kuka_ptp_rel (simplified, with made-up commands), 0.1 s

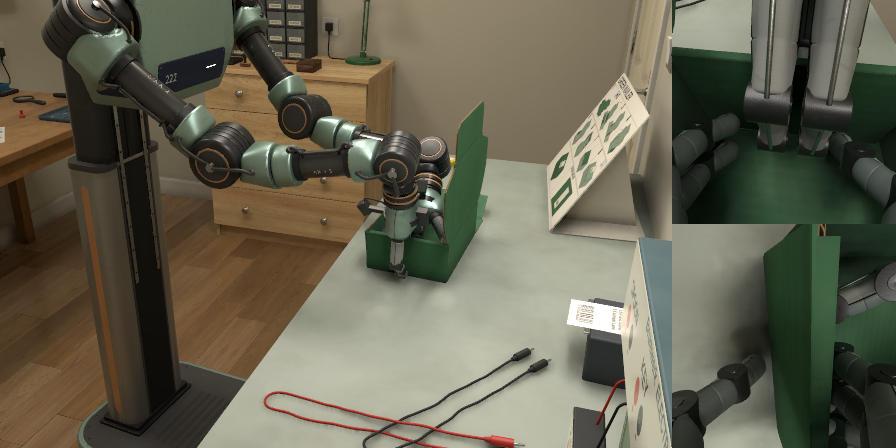R joints 43 -10 57 10 -98 -83, 623 -76 25, 0 30 -95, -2 95 30, 26, tips 0 -22 145, 12 20 147, -12 20 146. L joints 38 -10 49 47 -76 4, 628 -48 24, 12 -81 -57, -99 -12 -4, 66, tips 0 42 146, 12 -41 147, -12 -42 147. Torso joints 732. Base. Camera 963 -1149 601, -37 83 -41, 91 41 0

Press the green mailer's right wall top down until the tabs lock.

R: PTP_REL {A1 0.75, A2 -0.21, A3 0.74, A4 -0.16, A5 -1.63, A6 0.52}
R: GRIP(26.5)
L: GRIP(65.9)
